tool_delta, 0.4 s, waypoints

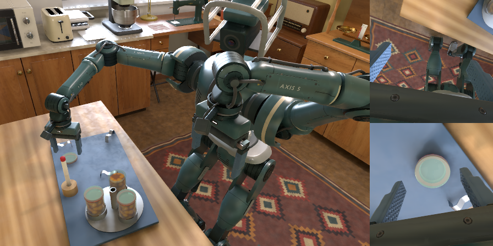R -392 754 828, 1 100 0, -100 1 4, 79. L 100 433 480, 0 100 0, -68 0 73, 110. Base. Camera 818, 4 58 81, 100 -7 0

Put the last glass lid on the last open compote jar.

R498501536500500500500 L500500500 B500500500
